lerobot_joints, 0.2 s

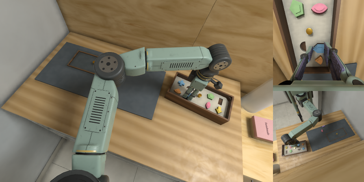R joints -18 100 86 87 80 95 31, 732 -245 71, 0 0 -100, -98 17 0, 34. Torso joints 618. Base. Camera 321 -78 660, 48 12 -87, 33 -94 5
{"j1.pos": -18.3, "j2.pos": 100.2, "j3.pos": 85.9, "j4.pos": 86.9, "j5.pos": 80.1, "j6.pos": 94.7, "j7.pos": 30.6, "grip.pos": 28, "t1.pos": 617.5, "forward.pos": 0.0, "left.pos": 0.0, "turn_left.pos": 0.0}

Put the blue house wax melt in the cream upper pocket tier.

{"j1.pos": -18.1, "j2.pos": 100.0, "j3.pos": 86.3, "j4.pos": 87.1, "j5.pos": 80.5, "j6.pos": 94.5, "j7.pos": 30.8, "grip.pos": 0, "t1.pos": 617.5, "forward.pos": 0.0, "left.pos": 0.0, "turn_left.pos": 0.0}
